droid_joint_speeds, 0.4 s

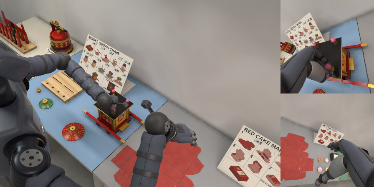R joints 74 59 -46 111 66 -94 40, 541 -300 549, 0 0 -100, 100 0 0, 96, tips 15 -12 123, 21 106 124, 4 106 125, -13 107 122, -28 104 102. L joints 58 35 -90 102 29 -99 123, 503 194 206, 0 0 -100, -61 -79 0, 5, tips 15 -31 124, 16 -57 125, 7 -45 63, -10 -43 56, -22 -42 51. Torso joints 920. Camera 160 -680 1353, 34 59 -73, 89 -45 6

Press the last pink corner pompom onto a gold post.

[0.00, 0.00, 0.00, 0.00, 0.00, 0.00, 0.00, 0.00, 0.000, 0.000, 0.000, 0.000, 0.000, 0.000, 0.000, 0.000, 0.000, 0.000, 0.000, 0.000, 0.000, 0.000, 0.000, -0.04, -0.02, -0.01, -0.06, -0.03, 0.05, 0.00, 1.00, 0.005, -0.003, -0.001, 0.000, 0.000, 0.000, 0.000, 0.000, 0.000, 0.000, 0.000, 0.000, 0.000, 0.000, 0.000, 0.000]
